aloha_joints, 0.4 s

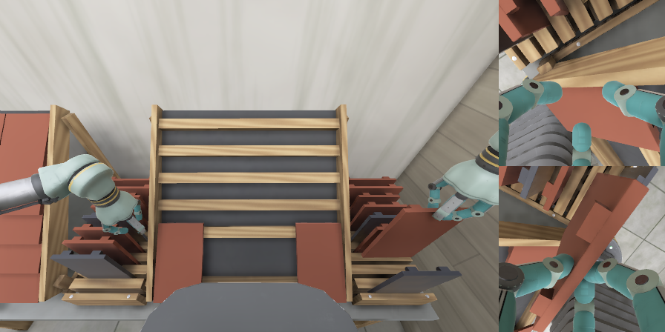R joints 94 84 -78 115 -131 133 -17, 351 -462 1168, -2 0 -100, -100 0 2, 5, tips 0 -16 146, 5 6 144, -5 6 143. L joints 88 72 -100 122 -128 94 23, 395 362 1027, 5 1 -100, 100 0 5, 41, tips 0 29 147, 24 -14 147, -25 -14 146. Torso joints 501. Base. Head 0 42. Camera 109 -2 1542, 74 0 -67, 0 -100 0
[1.533, 1.250, -1.742, 2.123, -2.234, 1.647, 0.396, 0.29, 0.000, 0.029, 0.147, 0.024, -0.014, 0.147, -0.025, -0.014, 0.146, 1.636, 1.466, -1.361, 2.007, -2.288, 2.315, -0.294, 0.03, 0.000, -0.016, 0.146, 0.005, 0.006, 0.144, -0.005, 0.006, 0.143, 0.501, 0.000, 0.000, 0.000, 0.002, 0.734]

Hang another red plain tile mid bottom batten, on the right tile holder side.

[1.558, 1.377, -1.753, 2.049, -2.183, 1.641, 0.190, 0.29, 0.000, 0.029, 0.147, 0.024, -0.014, 0.147, -0.025, -0.015, 0.146, 1.695, 1.283, -1.369, 2.274, -2.117, 2.313, 0.183, 0.17, 0.000, 0.011, 0.128, -0.022, -0.012, 0.118, 0.020, -0.011, 0.120, 0.499, 0.000, 0.000, 0.000, 0.003, 0.734]
